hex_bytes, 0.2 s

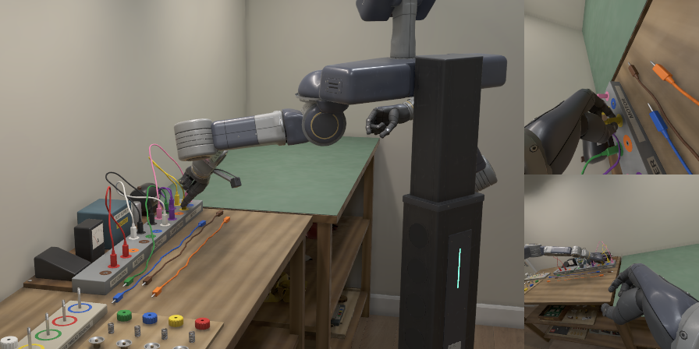R 339 440 2332, -42 56 -71, -90 -17 40, 14, tips 15 26 124, 15 67 126, 6 44 74, -10 41 66, -21 39 60. L -226 627 2220, -58 81 8, -16 -2 -99, 0, tips 13 -42 123, 15 -62 126, 7 -46 63, -10 -43 56, -22 -42 51. Base. Camera 681, 0 24 97, 100 0 0

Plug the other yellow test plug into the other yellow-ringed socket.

800800800800800800DAA800800800800800800800800800800800800800800800823825828800800800FE78057F67EE80A81E7D6800800800800800800800800800800800800
